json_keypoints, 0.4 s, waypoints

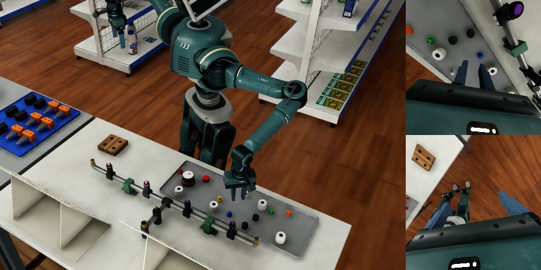R 300 -296 1226, 0 0 -100, 0 -100 0, 110. L 142 580 958, 0 0 -100, 95 -30 0, 26. Base. Camera 721 1441 2127, -34 -68 -65, -90 44 1
{"right": {"points": [300.5, -296.2, 1345.6, 299.9, -231.5, 1225.5, 299.9, -361.5, 1225.8]}, "left": {"points": [142.1, 579.1, 1077.6, 164.1, 572.8, 957.6, 120.3, 586.6, 957.7]}, "base": [0.0, 0.0, 0.000]}

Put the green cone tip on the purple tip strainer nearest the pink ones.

{"right": {"points": [300.5, -296.2, 1345.7, 300.0, -231.5, 1225.6, 299.9, -361.5, 1225.9]}, "left": {"points": [16.5, 627.1, 1019.4, 38.5, 622.9, 899.3, -6.4, 632.8, 899.5]}, "base": [-0.1, 0.0, 0.000]}
